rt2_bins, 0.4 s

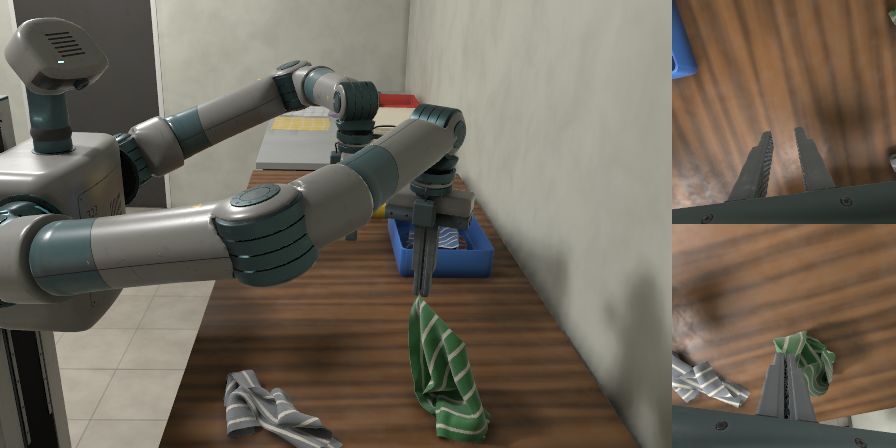R 684 -110 201, 0 0 -100, 95 -31 0, 2. L 566 142 192, 0 0 -100, -2 -100 0, 30. Base. Camera 567 -1032 676, -3 93 -37, 100 4 2

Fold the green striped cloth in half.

0 127 141 186 131 119 84 255 128 128 128 128 128 128 195 128 128 128
